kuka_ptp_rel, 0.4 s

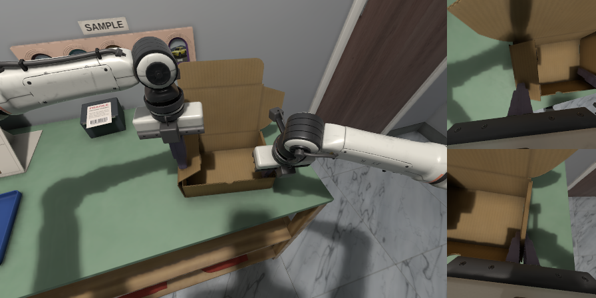R joints 62 41 -79 113 -129 84 -114, 468 -145 782, 31 3 -95, 8 -100 0, 9. L joints 88 28 -89 99 88 -89 76, 451 89 871, 0 -1 -100, 9 -100 1, 0. Torso joints 318. Base. Head -2 50. Camera 147 -3 1283, 64 -2 -77, -4 -100 0

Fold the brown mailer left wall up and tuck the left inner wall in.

R: GRIP(5.5)
L: PTP_REL {A1 1.13, A2 1.12, A3 -2.06, A4 8.83, A5 -9.32, A6 1.66, A7 7.91}
L: GRIP(52.3)
